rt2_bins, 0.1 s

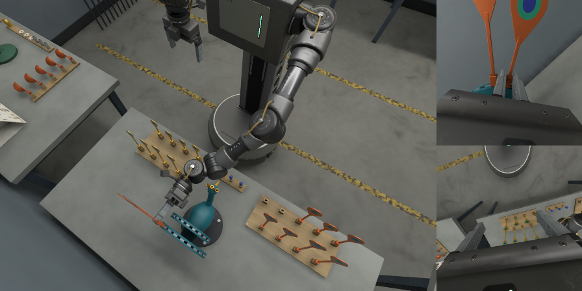R 381 -71 414, 0 0 -100, 0 100 0, 110. L 872 160 191, 100 1 1, 1 -44 -90, 13. Base. Camera 841 430 1031, -33 -28 -90, -59 81 -4

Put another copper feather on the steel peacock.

0 128 128 128 128 128 128 0 128 129 128 130 127 127 189 128 128 128
